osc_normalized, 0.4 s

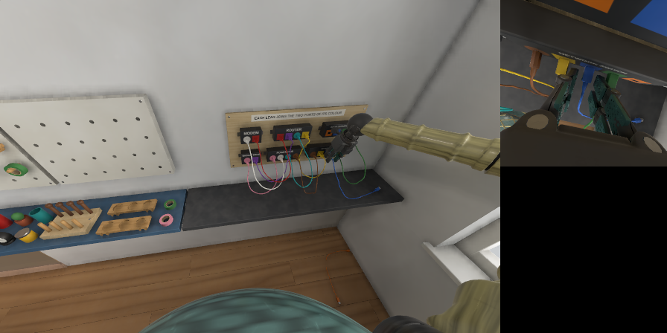R 751 -507 923, 36 1 -93, 2 -100 0, 30. Base. Camera 134 -12 1433, 76 -10 -65, -13 -99 0

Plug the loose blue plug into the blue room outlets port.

[-0.189, 0.002, 0.084, 0.000, 0.000, 0.000, 0.46, 0.000, 0.000, 0.000]
